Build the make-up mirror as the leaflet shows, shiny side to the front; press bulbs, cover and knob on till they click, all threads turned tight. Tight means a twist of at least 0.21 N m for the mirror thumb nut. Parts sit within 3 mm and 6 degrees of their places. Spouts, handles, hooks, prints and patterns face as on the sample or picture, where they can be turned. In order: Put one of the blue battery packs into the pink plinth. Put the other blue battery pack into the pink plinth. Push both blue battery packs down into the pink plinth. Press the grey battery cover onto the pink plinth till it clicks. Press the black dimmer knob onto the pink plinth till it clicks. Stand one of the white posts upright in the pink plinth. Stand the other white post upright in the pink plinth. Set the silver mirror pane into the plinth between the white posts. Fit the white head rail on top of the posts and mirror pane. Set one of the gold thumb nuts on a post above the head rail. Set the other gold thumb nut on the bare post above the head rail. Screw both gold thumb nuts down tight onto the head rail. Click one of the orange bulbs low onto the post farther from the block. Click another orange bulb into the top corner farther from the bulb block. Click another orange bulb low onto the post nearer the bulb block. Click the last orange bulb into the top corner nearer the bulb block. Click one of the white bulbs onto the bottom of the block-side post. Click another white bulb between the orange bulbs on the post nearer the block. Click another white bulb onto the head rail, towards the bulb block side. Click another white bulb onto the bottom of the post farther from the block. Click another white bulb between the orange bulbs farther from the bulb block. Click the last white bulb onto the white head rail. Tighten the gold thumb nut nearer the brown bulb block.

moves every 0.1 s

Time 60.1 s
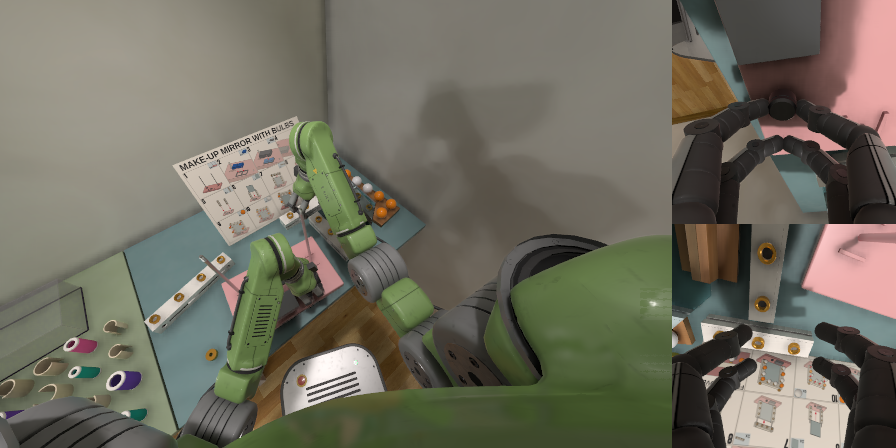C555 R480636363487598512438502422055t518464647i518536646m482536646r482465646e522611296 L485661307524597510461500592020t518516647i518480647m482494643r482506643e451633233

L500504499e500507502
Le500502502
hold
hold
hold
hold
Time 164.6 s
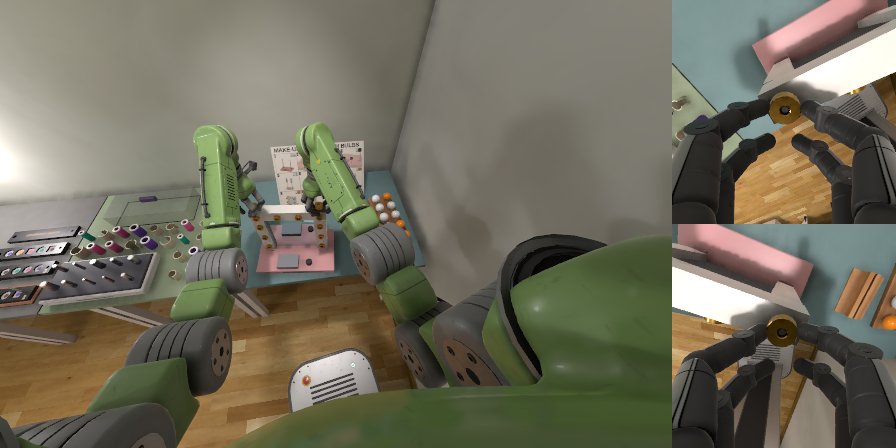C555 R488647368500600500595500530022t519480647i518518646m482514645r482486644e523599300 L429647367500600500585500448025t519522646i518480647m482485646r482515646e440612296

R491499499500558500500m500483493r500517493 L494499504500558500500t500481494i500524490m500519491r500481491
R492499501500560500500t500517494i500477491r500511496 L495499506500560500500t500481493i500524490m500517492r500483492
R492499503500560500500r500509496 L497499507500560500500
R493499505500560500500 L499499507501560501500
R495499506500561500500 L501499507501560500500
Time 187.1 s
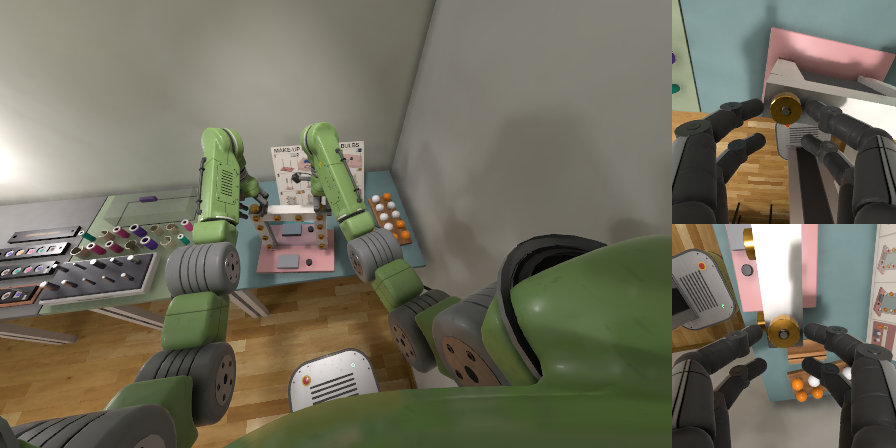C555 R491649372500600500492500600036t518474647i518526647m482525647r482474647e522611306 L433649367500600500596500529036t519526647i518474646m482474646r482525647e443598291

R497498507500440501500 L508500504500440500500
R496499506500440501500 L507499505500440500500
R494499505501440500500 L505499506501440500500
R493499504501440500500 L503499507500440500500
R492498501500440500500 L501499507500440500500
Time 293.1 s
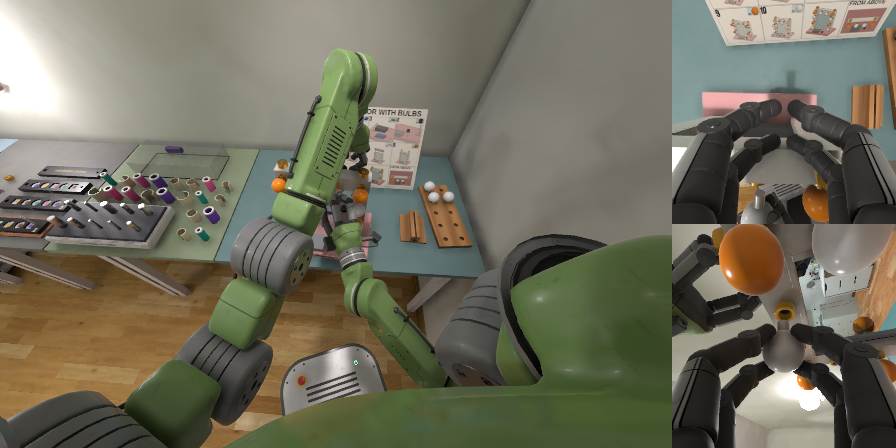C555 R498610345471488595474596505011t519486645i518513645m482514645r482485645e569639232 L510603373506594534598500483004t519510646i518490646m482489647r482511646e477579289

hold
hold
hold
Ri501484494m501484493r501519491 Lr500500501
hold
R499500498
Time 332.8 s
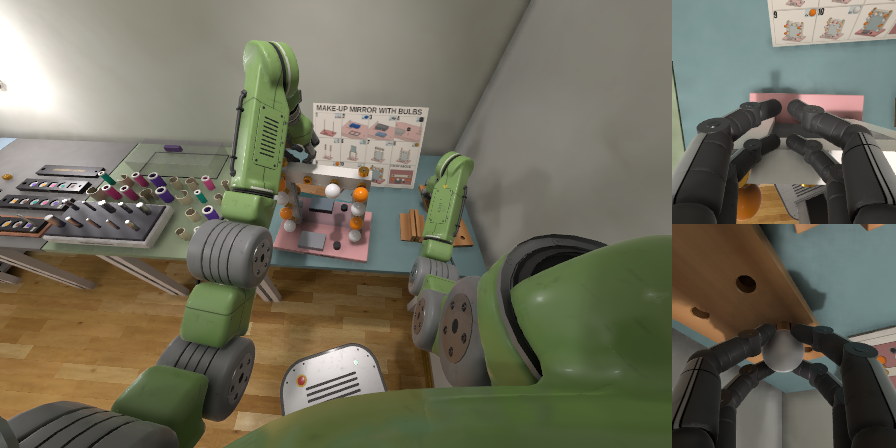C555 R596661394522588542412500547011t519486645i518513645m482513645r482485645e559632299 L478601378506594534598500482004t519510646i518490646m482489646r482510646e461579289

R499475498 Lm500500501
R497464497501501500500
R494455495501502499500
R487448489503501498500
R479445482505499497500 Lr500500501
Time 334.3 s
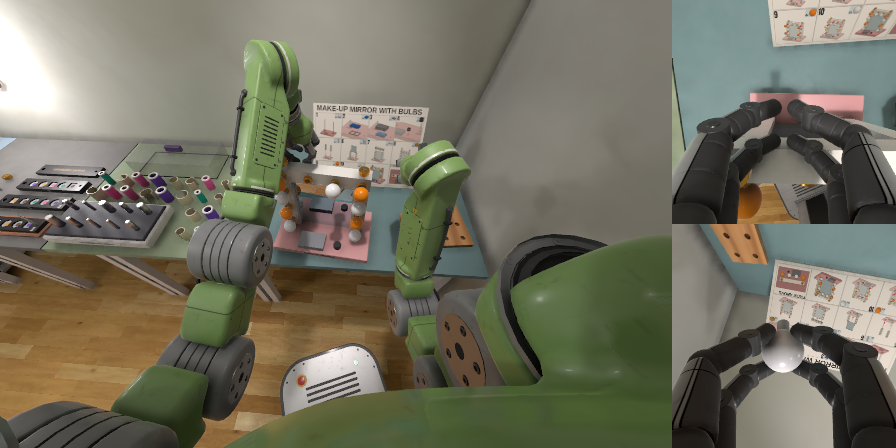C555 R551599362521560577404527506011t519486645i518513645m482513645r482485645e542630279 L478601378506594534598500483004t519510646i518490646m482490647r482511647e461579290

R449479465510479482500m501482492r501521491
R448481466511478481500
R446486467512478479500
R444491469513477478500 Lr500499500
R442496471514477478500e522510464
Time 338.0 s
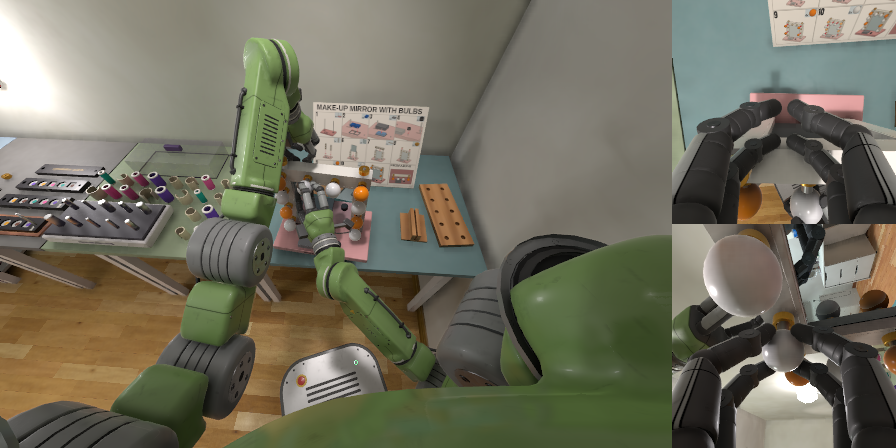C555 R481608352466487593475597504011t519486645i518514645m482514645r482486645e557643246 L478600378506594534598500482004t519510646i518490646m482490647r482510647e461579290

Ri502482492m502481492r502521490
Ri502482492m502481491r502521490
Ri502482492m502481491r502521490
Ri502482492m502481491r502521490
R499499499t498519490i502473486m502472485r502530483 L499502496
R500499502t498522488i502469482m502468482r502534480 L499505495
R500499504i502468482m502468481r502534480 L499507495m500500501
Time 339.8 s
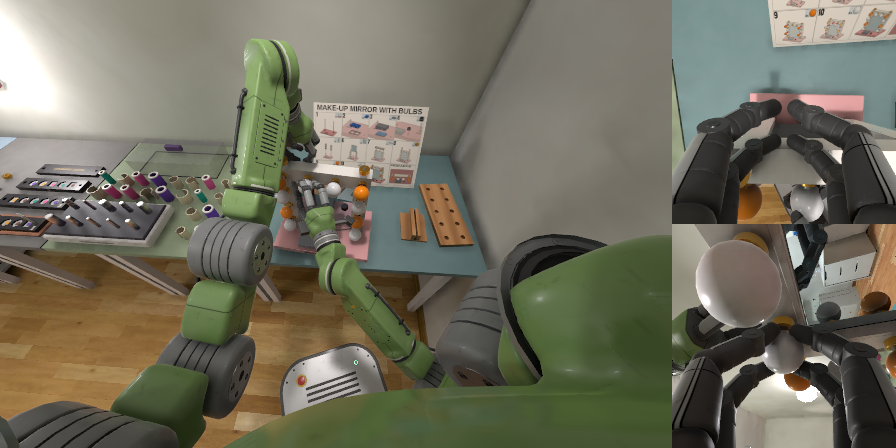C555 R481608354465487593475597504007t521490644i518512644m482513645r482486644e556643246 L478601379506594534598500482004t519510646i518490646m482490646r482511647e462579291

R500498500t499485503i500513502m500512502r500489502
Rt499485503i500514502m500513502r500488502 Lm500498501
Rt498490502i500513502m500512502r500489502 Lm500499501
R500500495t499497500i500504501m500505501r500496501 L499498497
R502500490t499501500m500501500 L499495498
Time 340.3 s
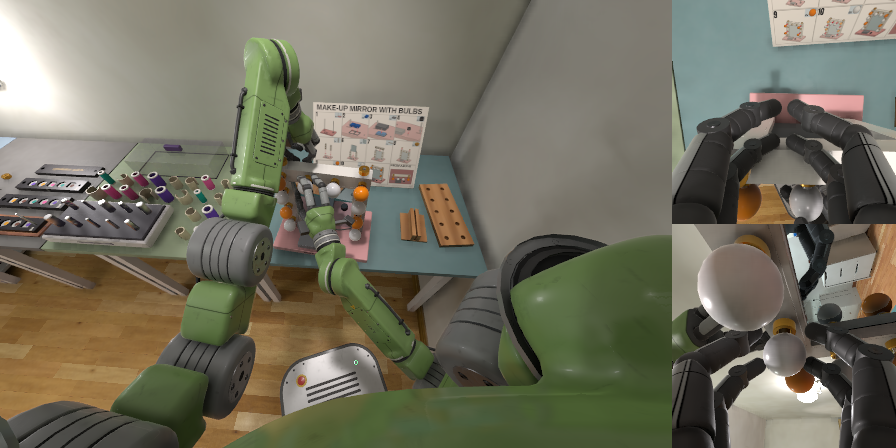C555 R481608354466487593475597504038t518473647i518527647m482527647r482473647e556643246 L478600378506594534598500483004t519510646i518490646m482489647r482510646e461579290

R504501484i500498500m500498500r500502500 L499490500
R506502478499500500500t500499500i500501500m500500499r500499500 L498485502t500503500i500497500m500497500r500504500
R509504472495500500500i500501500 L489480503t500509500i500491500m500492499r500509500
R511505469489501499500m500501500 L477477503t500514500i500486500m500487499r500514500
R512505471481502498500 L462483501t500515500i500485500m500486499r500515500
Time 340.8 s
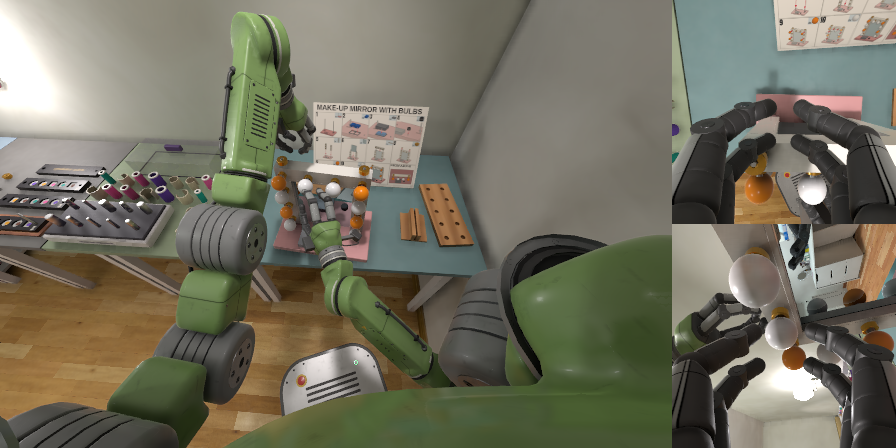C555 R486610342466495594475597497038t518473647i518527647m482527646r482473647e566640242 L473592380506594534598500482019t519518646i518483646m482483646r482517646e459572293

R511506476474503498500 L453493498m500489500
R511509482471505498500 L460500497
R513510487471507498500 L473501498
R515510491471508497500 L487501499
R516509495471507496500
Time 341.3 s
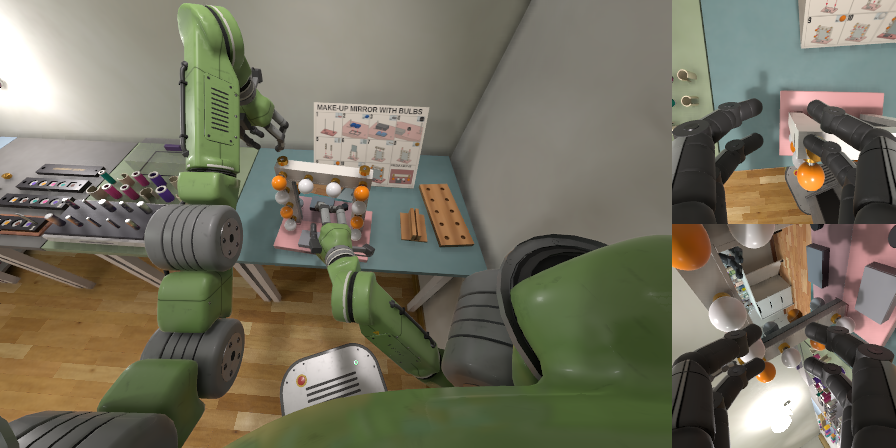C555 R494616334476542588476585453038t518473647i518527647m482527647r482473647e562635247 L457591380506594534598500482039t519528646i518473646m482472646r482528646e452571293

R514506498474506495500
R511504499479504495500
R506502499485503496500
R504501499490502497500
R502500499495501499500
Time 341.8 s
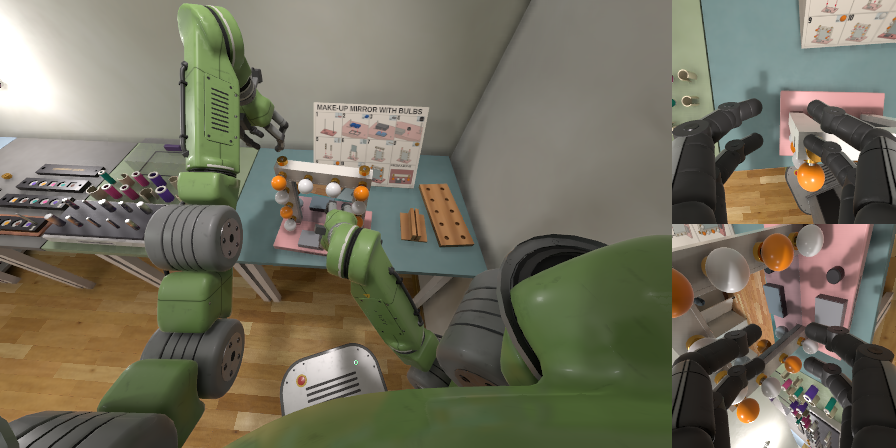C555 R499620333486571569477566428038t518473647i518527647m482527647r482473647e550628252 L457591380506594534598500482040t519528646i518473646m482472646r482528646e451571292

hold
hold
hold
hold
R500500500
hold
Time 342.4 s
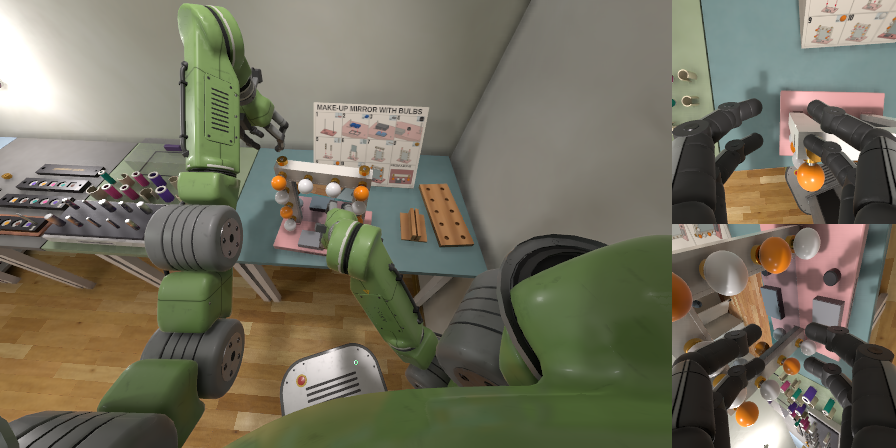C555 R499620333486572568477565427038t518473647i518527647m482527647r482473647e549628253 L457591380506594534598500483040t518528646i518473646m482472646r482528646e451571292

hold
hold
R500498499e498500502 L500498498e499497499
R500494499e498496502 L500494498e499493499
R500489499e499489501 L500489499e500489501
R500483499e499484501 L500483499e500485502
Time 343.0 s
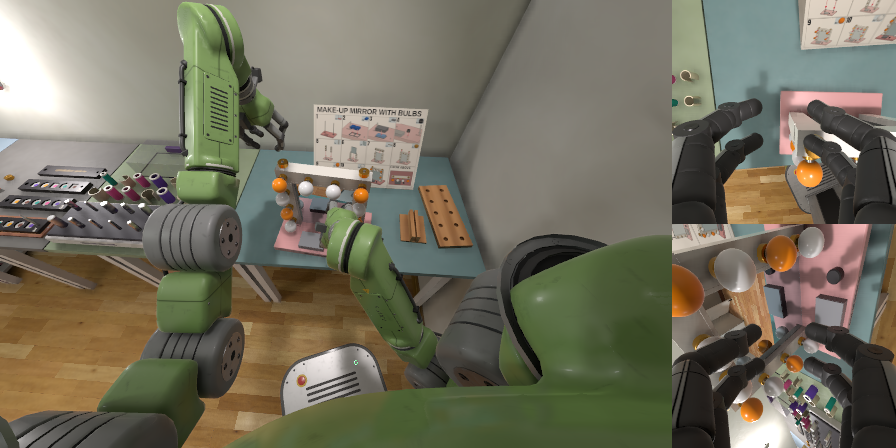C555 R499619333486572568477565427038t518473647i518527647m482527647r482473647e549629253 L457591380506594534598500483040t519528646i518473646m482472646r482528646e451571292

R500479499e497481502 L500479498e500481502
R500477498e497480503 L500476498e500478501
R500479498e498480501 L500478499e500479501
R500480499e499480501 L499481499e500481501
R500480499e499480501 L499481499e500481501
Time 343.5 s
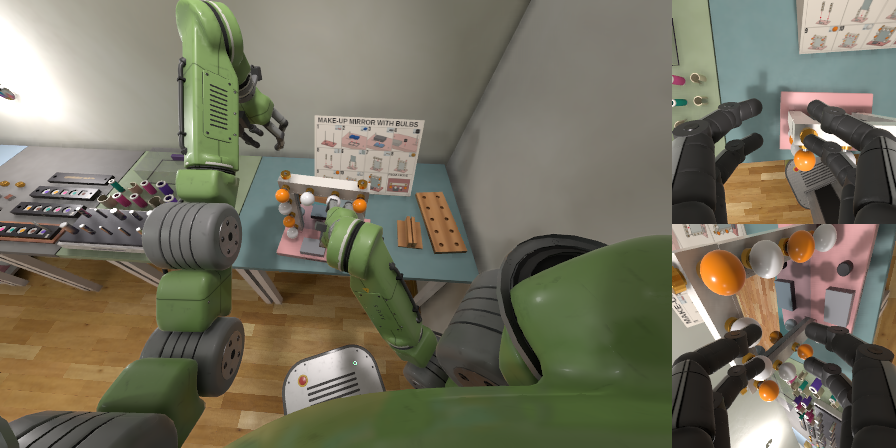C555 R499619333486572568477565427038t518473647i518527647m482527647r482473647e549629253 L457590380506594534598500482040t518528646i518473646m482472646r482528646e451571292

R500479499e499479501 L500479498e500480501
R500480499e499480500 L500480498e500480501
R500480499e499480501 L500479498e500480501
R500480499e499480501 L500480499e500481501
R500480499e499480501 L500480499e500481501
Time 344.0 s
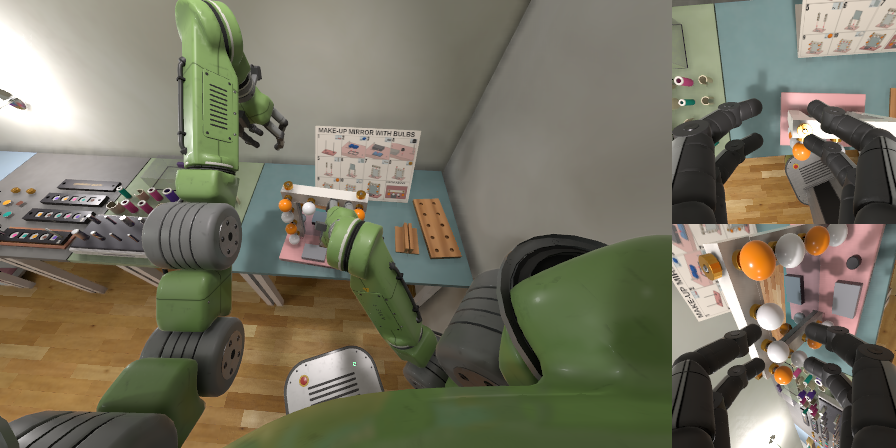C555 R499618333486572568477565427038t518473647i518527647m482527647r482473647e548629254 L457590380506594534598500483040t519528646i518473646m482472646r482528646e451571292

R500480499e499480501 L500480499e500480501
R500480498e499480501 L500480498e500480501
R499480498e499480501 L500480498e500480501
R499480499e499480501 L500480498e500481501
R500480499e499480501 L499480499e500480501
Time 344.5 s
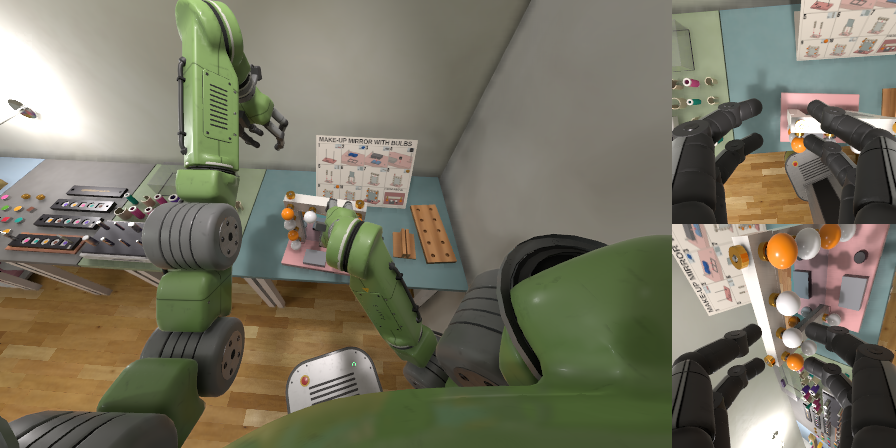C555 R499618333486572568477565427038t518473647i518527647m482527647r482473647e548629253 L457590380506594534598500482040t519528646i518473646m482472646r482528646e451571292

R500481499e500481500 L499481499e500481501
R500481499e499481501 L500480499e500481501
R500481499e499481501 L500481498e500481501
R500481498e499481501 L500481498e500482501
R500483498e500482500 L500483498e500483501
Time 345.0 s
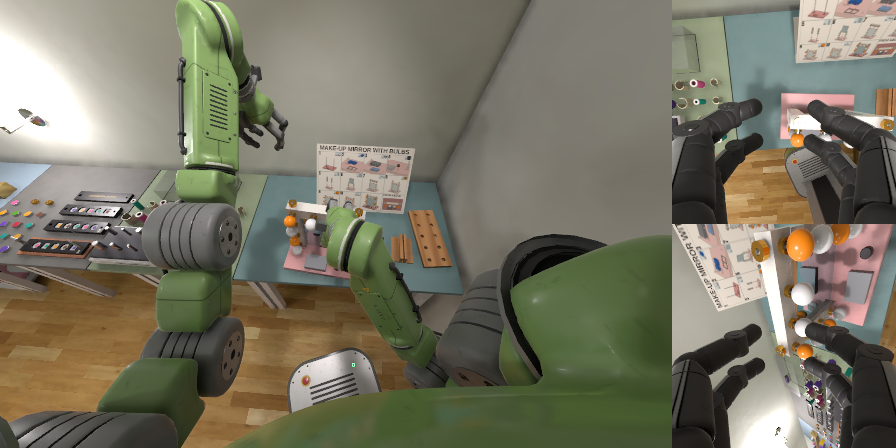C555 R499618333486572568477565427038t518473647i518527647m482527647r482473647e549629253 L457590380506594534598500483040t519528646i518473646m482472646r482528646e451571292

R500487498e501484499 L500487499e499486500
R500493499e501490499 L500493499e499492500
Re500497500
hold
hold
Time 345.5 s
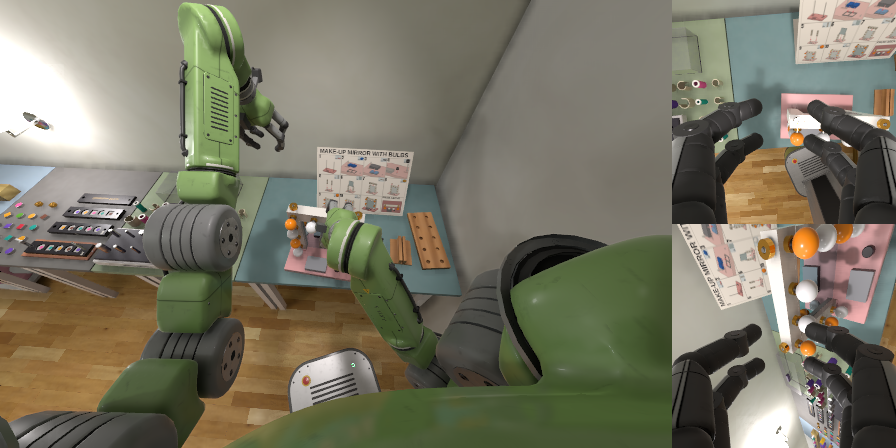C555 R499619333486572568477565427038t518473647i518527647m482527647r482473647e549628253 L457591380506594534598500483040t519528646i518473646m482472646r482528646e451571292

Re499499501 Le499499500
hold
hold
R501499499499500500500
R504501504496500499500 L500499498
R508503511493500497500
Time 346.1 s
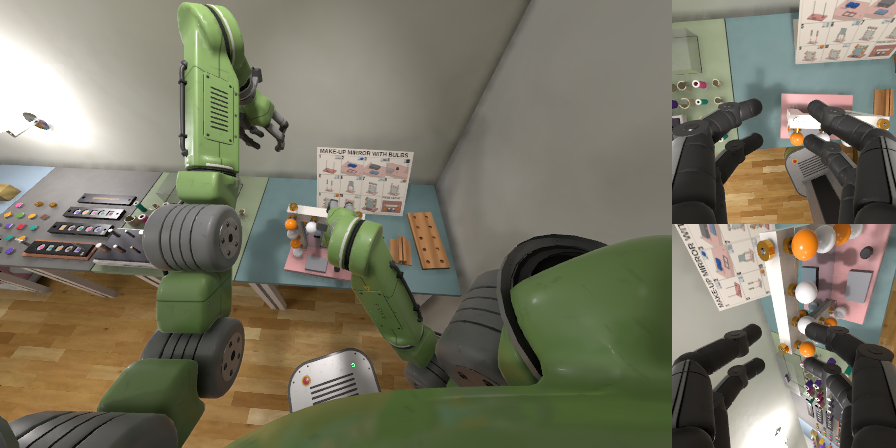C555 R500620334486573567477564426038t518473647i518527647m482527647r482473647e548627253 L457591380506594534598500483040t519528646i518473646m482472646r482528646e451571292

R513507522487500494500
R517511531482500493500
R518517539480502494500
R517522543480504496500
R516521540479507498500
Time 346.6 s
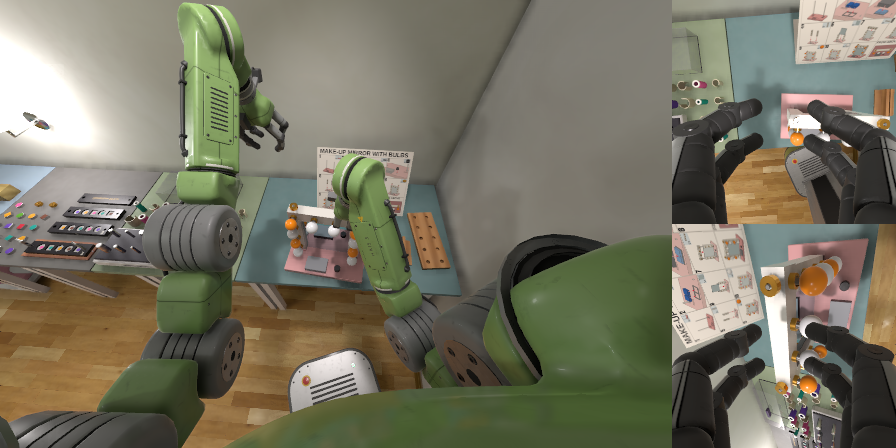C555 R509629351496592540480538410038t518473647i518527647m482527647r482473647e539616270 L457591380506594534598500483040t519528646i518473646m482472646r482528646e452571292

R515519532479508499500
R513517523479508499500
R511515516481508499500
R506511508486506500500
R503508503491504500500
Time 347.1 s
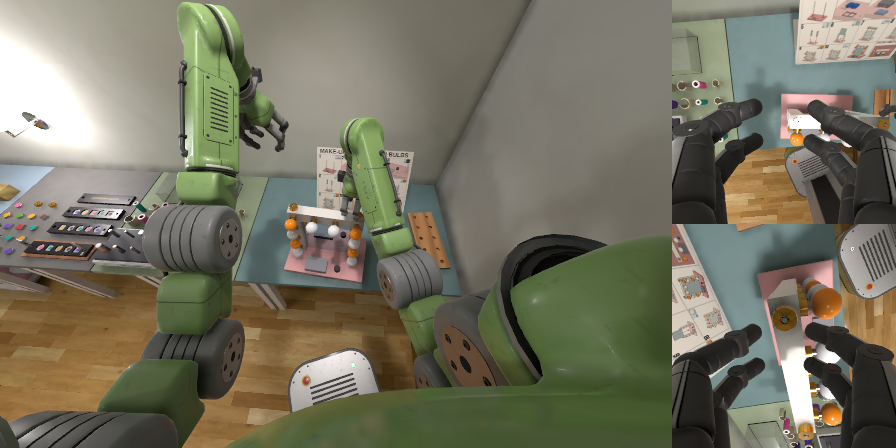C555 R515638362500600504468504405038t518473647i518527647m482527647r482473647e535604290 L457591380506594534598500483040t518528646i518473646m482472646r482528646e452571291

R501504500496502500500
hold
R500499498500500500500
hold
hold
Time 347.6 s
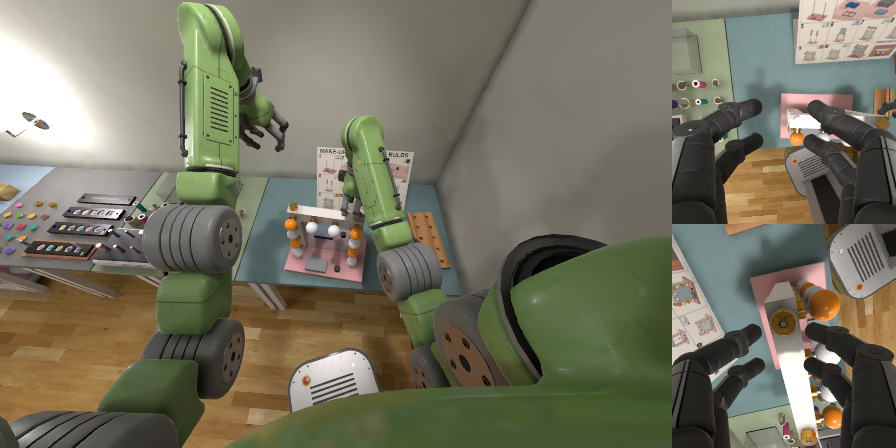C555 R516639362500600500466500406038t518473647i518527647m482527647r482473647e535602292 L457591380506594534598500482040t519528646i518473646m482472646r482528646e452571291

hold
R499507499
R499514498
R500515498
R500511498t500503500i500497500m500497500r500504500
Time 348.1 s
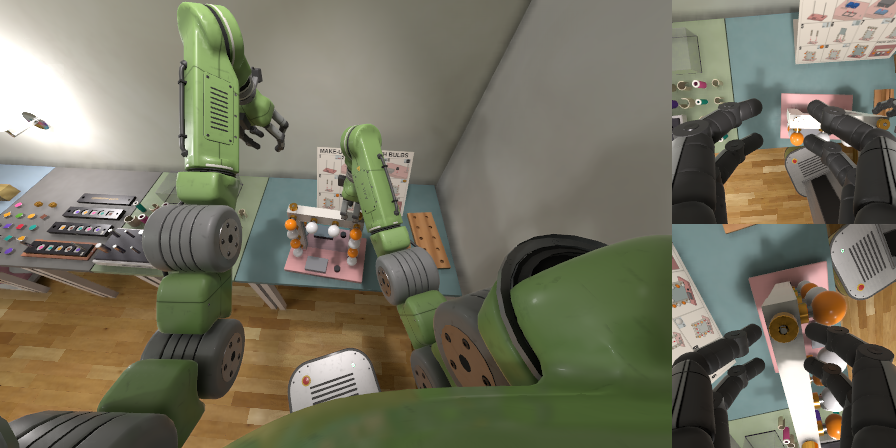C555 R516644362500600500466500406038t518473647i518527647m482527647r482473647e535606292 L457591380506594534598500483040t519528646i518473646m482472646r482528646e452571291

R500507499t500509500i500491500m500491500r500509500
R500504499t500512500i500488500m500488500r500513500
R500502499t500503499i500496499m500495499r500505499
Rt500509496i500485494m500486494r500515494
Rt500517492i500473487m500476488r500524488
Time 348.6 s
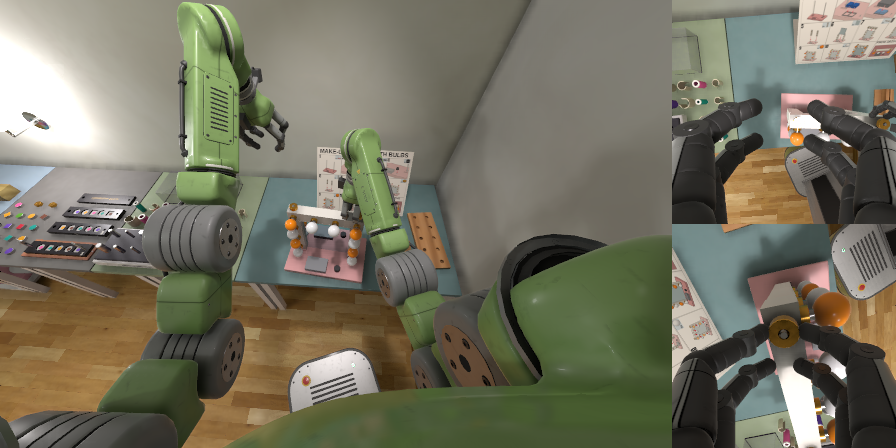C555 R515646362500600500466500406022t518481646i518520646m482513644r482487644e535608292 L457591380506594534598500483040t519528646i518473646m482472646r482528646e452571291

Rt500524489i500466482m500470483r500531483
Ri500467483m500479488r500521488
R500499499500501500500t500524489i500465483m500480490r500520489
R500499499500507500500e500496502
R501499500500514500500
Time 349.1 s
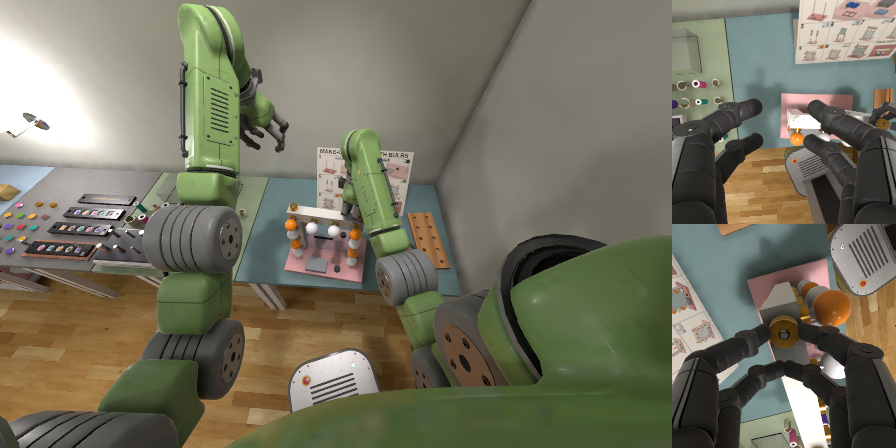C555 R516647362500600500459500409020t518483646i518518646m482505641r482495641e535609291 L457592380506594534598500483040t519528646i518473646m482472646r482528646e452571291

R501499501500518500500i500465482
R501499501500519500500
R501499501500519500500
R502499501500519500500
R502499501500519500500
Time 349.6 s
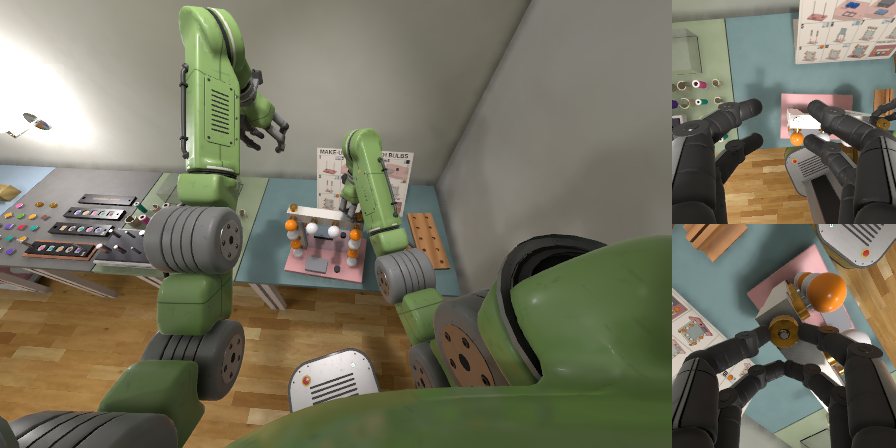C555 R516647364499600500431499428019t517483646i518518646m482505641r482495642e535610293 L457592380506594534598500483040t519528646i518473646m482472646r482528646e452571291

R502499501500520499500
R503499500500520499500
R503499500500519500500
R503499500500520500500
R503499500501520500500
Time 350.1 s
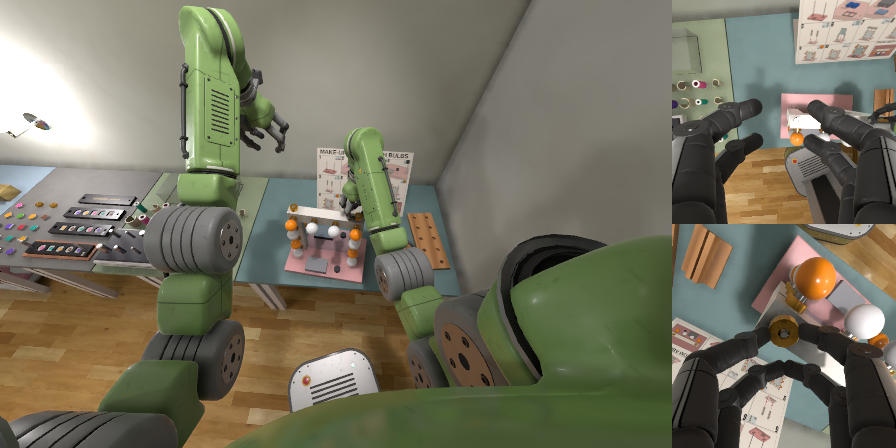C555 R518647365500600500410500456020t516482646i518519646m482505641r482495642e536611294 L457592380506594534598500483040t519528646i518473646m482472646r482528646e452571291

R503499500501520500500
R504499497500520500500
R505499495500519500500i499467482
R504499495500519500500i499466482
R504499495499520500500i498466482 L500498496
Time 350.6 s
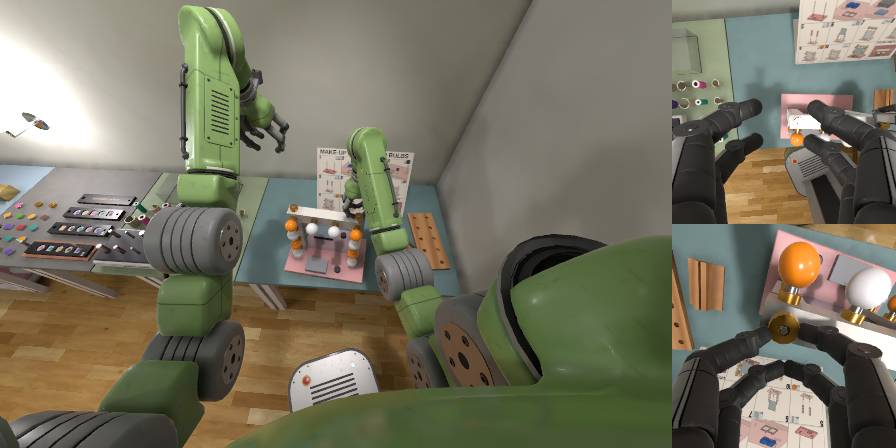C555 R519647365500600500401500490019t517483646i518518646m482505641r482495642e536613294 L457592379506594534598500482040t519528646i518473646m482472646r482528646e452571290

R503499496499519500500i498466482
R503500497500519500500i498465481
R503500497500519500500i498465481
R503499497500519500500i498465481
R503499498500519500500i498465481
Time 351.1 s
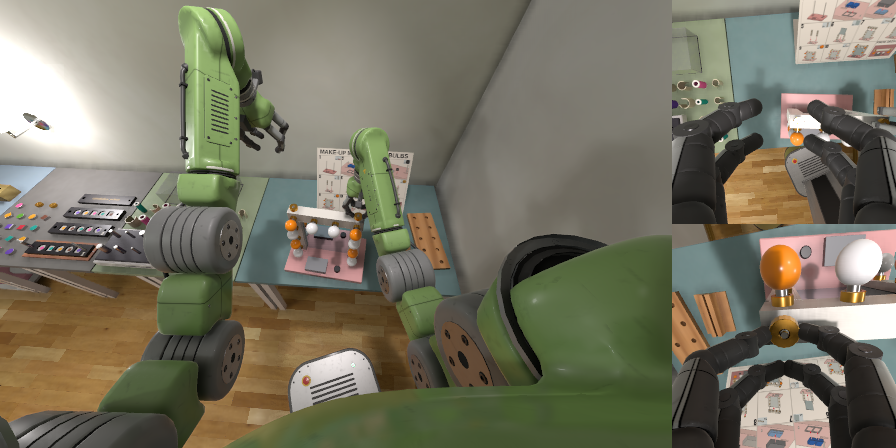C555 R521647365500600500403500524020t516483646i518519646m482505641r482495642e537613294 L457592380506594534598500483040t519528646i518473646m482472646r482528646e452571291

R503499498500520500500i498465481
R503499498500520500500i498464481
R502500496500520500500i497464481
R501499493500519500500i497466482
R500499493500519500500i497466482
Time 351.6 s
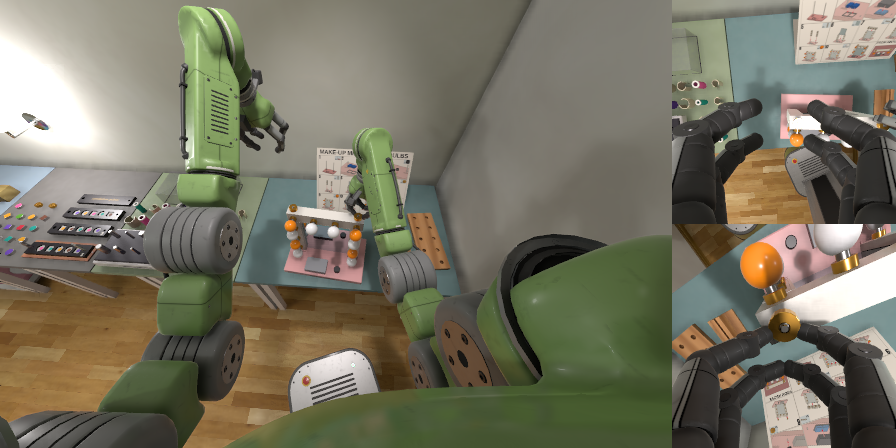C555 R523647364500600500417500556018t517484645i518518646m482505641r482495642e537613293 L457592379506594534598500483040t519528646i518473646m482472646r482528646e451571290

R499499493499519500500i497466482
R499499493499519500500i497466482
R499499493500519500500i497465482
R500499494500519500500i496465481
R500499495500519500500t502522489i496465481
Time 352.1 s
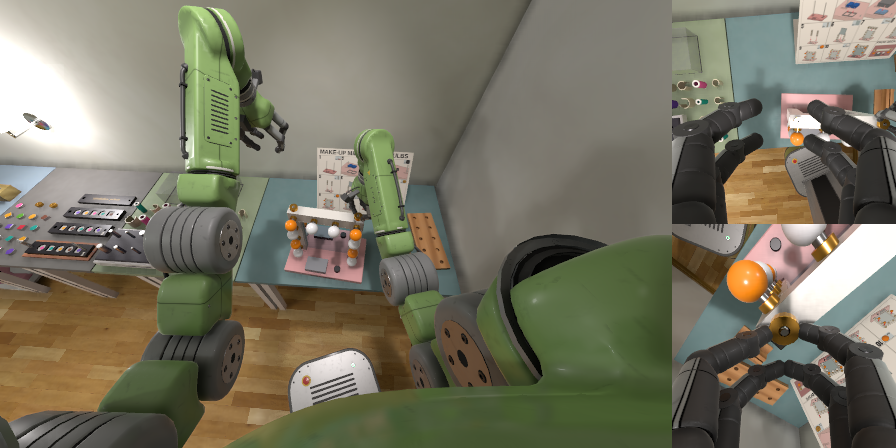C555 R524647363500600500442500581020t517484646i518519646m482505641r482495642e538613292 L457592380506594534598500483040t519528646i518473646m482472646r482528646e451571291

R500500495500519500500i496464481
R499500495500519501500i496464481
R497499494500519501500i496466482
R496499493500517500500t501521490i496467482
R495499495500510500500i496467482
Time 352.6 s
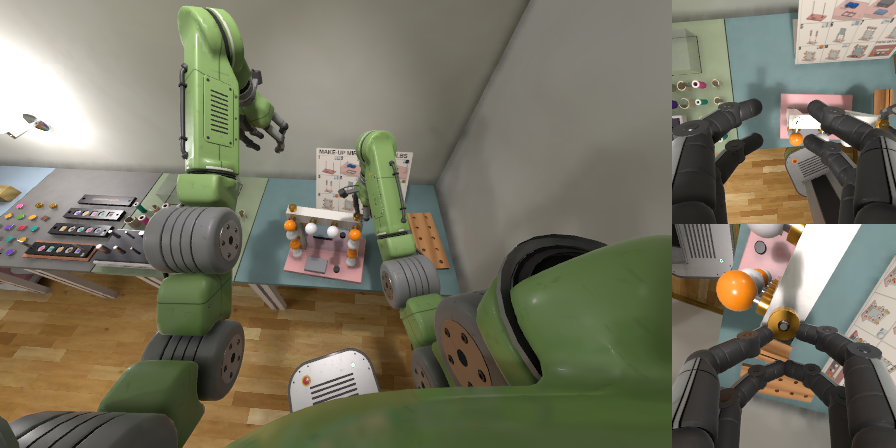C555 R524647362500600500469500595016t518485645i518517646m482505641r482495642e537613291 L456592379506594534598500483040t519528646i518473646m482472646r482528646e450571291

R494499496i496467482
R494499496499501501500i496467482
Ri496467482
Ri496467482
Rt501516493i497474488m500485492r500515492
Rt501506498i499491497m500495498r500506498
R494498497t500499500i500501500m500501500r500499500
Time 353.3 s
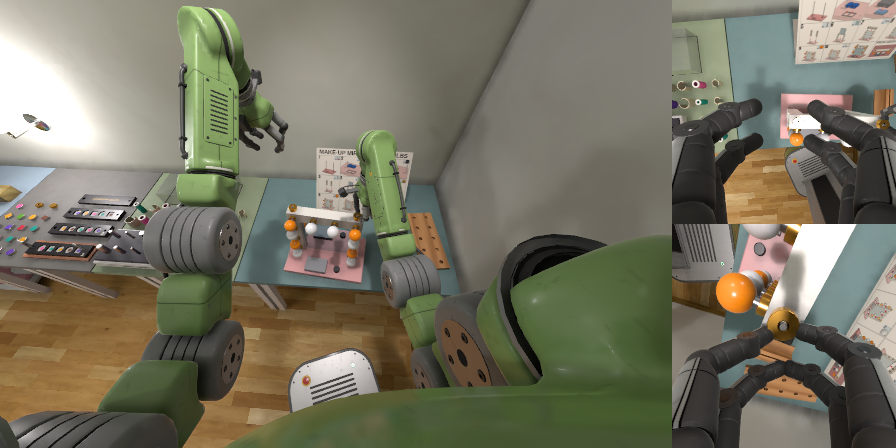C555 R525647362500600500473500596017t517484645i518517646m482505642r482494642e537612291 L456592379506594534598500483040t519528646i518473646m482472646r482528646e450571291

R494498497t500499500m500501500
R494498497500496500500t501499500i500501500m500501500r500498500
R495499500500480500500t501499500i500501500m500502500r500498500
R495500504500463500500t501496500i500504500m500508501r500492501
R495500505500454501500t501492500i500506500m500514503r500487503
